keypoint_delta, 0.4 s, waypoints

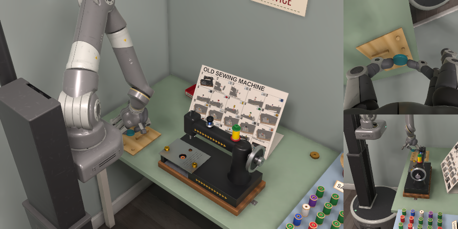R -210 1219 1428, -25 93 26, -90 -12 -42, 31, tips 0 -29 158, 30 108 170, 0 25 160, -30 106 171. Base. Camera 1321, -1 62 79, 100 2 0

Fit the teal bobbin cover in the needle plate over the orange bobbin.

R610473386496499496518499527t500502499i500500500m500496498r500500500 B500500500
